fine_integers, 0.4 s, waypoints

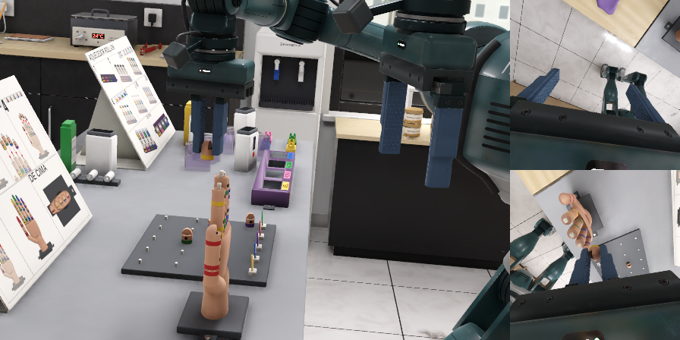R 524 -27 250, -1 -1 -100, 89 -47 0, 17. L 379 340 332, 0 0 -100, 0 -100 0, 110. Base. Camera 684 1033 512, -20 -94 -27, -98 19 7
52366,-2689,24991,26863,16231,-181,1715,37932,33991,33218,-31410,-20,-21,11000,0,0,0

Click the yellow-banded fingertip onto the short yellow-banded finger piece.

51781,3584,25919,25107,18874,-103,20,37932,34014,33187,-31422,-21,-19,11000,-1,2,0
